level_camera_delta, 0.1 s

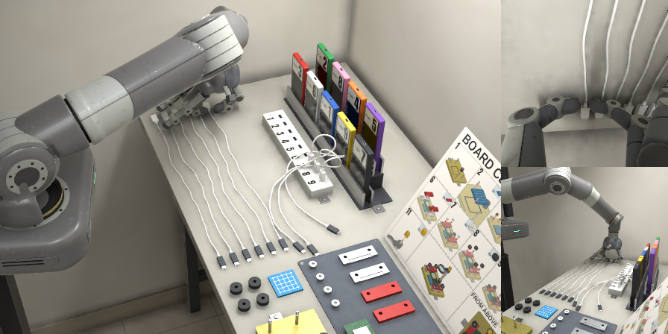R -95 1246 1592, -15 98 13, -93 -10 -35, 15, tips 0 -20 157, 30 124 157, 0 18 160, -30 123 158. Base. Camera 1251, 0 67 74, 100 -1 0

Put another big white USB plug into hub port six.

R499501500500500500492t500503500i500500500m500495500r500501498 B500500500
